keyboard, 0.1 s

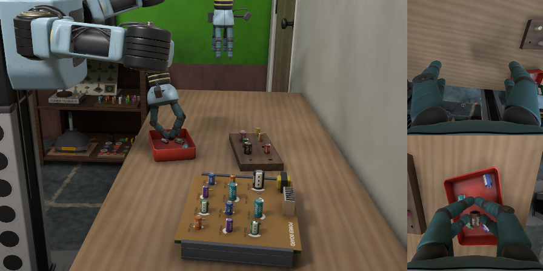R -87 424 1166, 20 94 -28, -98 20 -3, 0, tips 19 -8 130, 19 6 131, -19 16 131, -19 -16 131. L 64 248 1476, 0 100 0, 8 0 -100, 112, tips 19 66 131, 19 -66 131, -19 -66 131, -19 66 131. Base. Camera 480, 1 35 94, 100 -2 0

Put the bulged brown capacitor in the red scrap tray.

R> f5
